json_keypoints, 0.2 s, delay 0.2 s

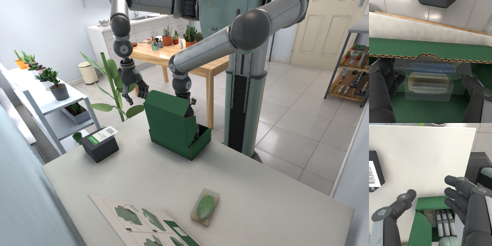R 511 -246 966, -1 0 -100, -100 -6 1, 51, tips 0 -36 145, 23 33 147, 0 33 146, -23 33 146. L 453 -3 838, 5 1 -100, -6 100 1, 101, tips 0 63 145, 23 -57 147, 0 -57 147, -23 -56 147. Base. Camera 949 490 1386, -58 -57 -58, -66 75 -9
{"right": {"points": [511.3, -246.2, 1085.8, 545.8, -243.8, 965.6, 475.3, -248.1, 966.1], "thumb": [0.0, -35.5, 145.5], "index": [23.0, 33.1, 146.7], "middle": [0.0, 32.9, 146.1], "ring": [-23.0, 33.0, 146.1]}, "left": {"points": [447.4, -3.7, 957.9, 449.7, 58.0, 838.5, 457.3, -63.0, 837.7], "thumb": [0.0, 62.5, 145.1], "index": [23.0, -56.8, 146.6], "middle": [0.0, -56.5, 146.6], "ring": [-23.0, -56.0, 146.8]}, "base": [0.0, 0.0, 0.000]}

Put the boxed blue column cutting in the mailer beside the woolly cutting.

{"right": {"points": [510.2, -246.2, 1086.0, 544.7, -243.8, 965.8, 474.1, -248.1, 966.2], "thumb": [0.0, -35.1, 145.4], "index": [23.0, 33.5, 146.8], "middle": [0.0, 33.0, 146.1], "ring": [-23.0, 33.2, 146.1]}, "left": {"points": [446.1, -3.4, 952.5, 449.6, 50.1, 832.8, 456.0, -55.8, 832.6], "thumb": [0.0, 53.2, 146.6], "index": [23.0, -49.1, 146.8], "middle": [0.0, -50.4, 146.7], "ring": [-23.0, -52.0, 147.3]}}
